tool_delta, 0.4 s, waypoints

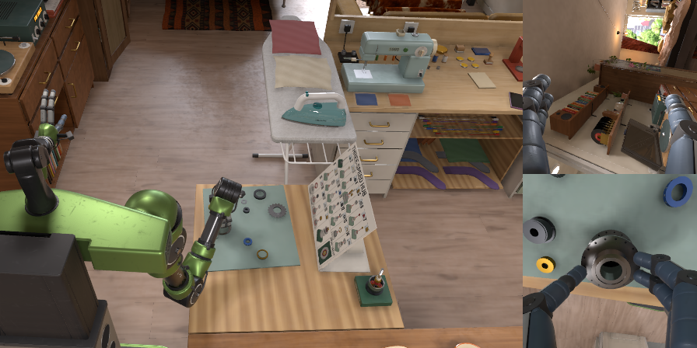R -55 1382 1117, 1 100 0, 34 0 -94, 54, tips 0 -36 146, 12 35 146, -12 35 147. L -628 1028 1281, 3 -32 95, 1 95 32, 126, tips 0 75 145, 12 -74 147, -12 -74 147. Base. Camera 2203, 5 71 70, 100 -7 0

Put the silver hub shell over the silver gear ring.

R500500501500500500490t500504500i500496500m500496500 L500500500500500500500 B500500500
